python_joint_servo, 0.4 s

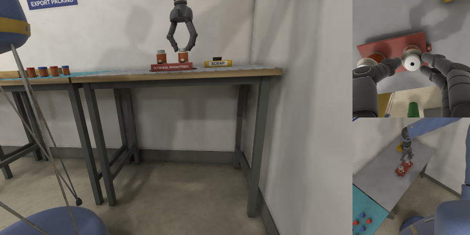R joints 125 26 -140 108 -50 20 -119, 754 -186 909, 1 0 -100, 26 -97 0, 41, tips 0 -32 177, 15 31 178, -15 31 178. Torso joints 630. Base. Camera 12 -720 845, 74 60 -31, 61 -79 -5
arm.servo_j([2.183, 0.452, -2.441, 1.888, -0.875, 0.343, -2.084])
arm.gripper.move(0.041)
arm.move_thumb(0.000, -0.032, 0.177)
arm.move_index(0.015, 0.031, 0.178)
arm.move_middle(-0.015, 0.031, 0.178)
torso.move(0.630)
base.move(0.000, 0.000, 0.000)

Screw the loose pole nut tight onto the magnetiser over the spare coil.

arm.servo_j([2.232, 0.408, -2.530, 1.904, -0.773, 0.362, -2.751])
arm.move_index(0.015, 0.030, 0.178)
torso.move(0.629)
